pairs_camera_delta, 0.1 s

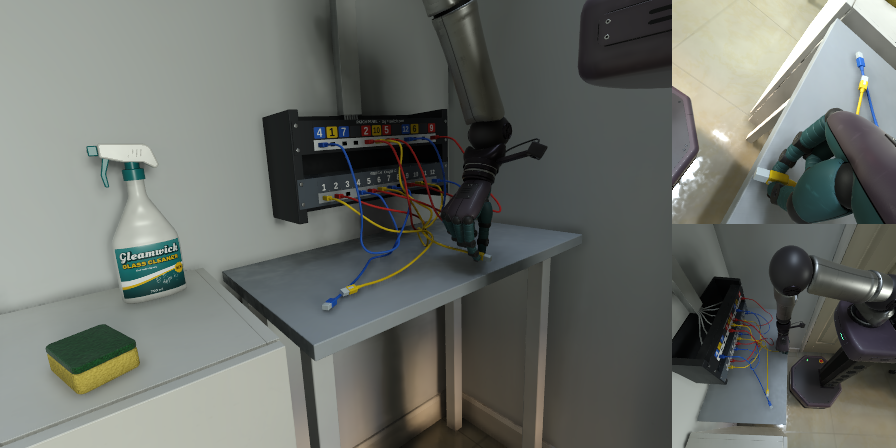R 273 55 682, 25 94 25, -79 34 -51, 0, tips 15 38 124, 18 57 125, 7 44 64, -10 41 57, -22 41 52. Base. Camera 1031, -8 -98 -20

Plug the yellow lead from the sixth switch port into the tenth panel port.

position x=+0 y=+0 z=+0 thumb thumb_x=+4 thumb_y=+18 thumb_z=-7 index index_x=+1 index_y=-16 index_z=-7 middle middle_x=+0 middle_y=+0 middle_z=+0 ring ring_x=+0 ring_y=+2 ring_z=-1 little little_x=+0 little_y=+1 little_z=-1 | base forward=+0 left=+0 turn_left=+0.0
